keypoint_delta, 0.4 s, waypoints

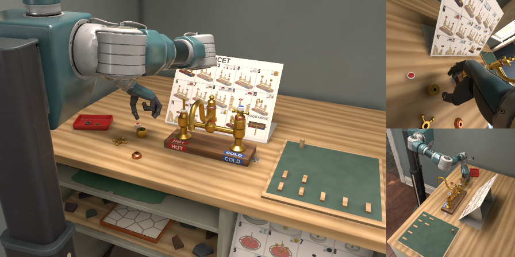R -168 561 1226, 0 100 -1, 93 0 38, 48, tips 15 19 124, 24 82 126, 6 83 125, -10 40 64, -21 39 58. Base. Camera 1512, 1 45 89, 100 -2 0

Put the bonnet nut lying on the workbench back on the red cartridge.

R486541504494501500502501504t500496500i500497500m500496500r499500502l500499502 B500500500
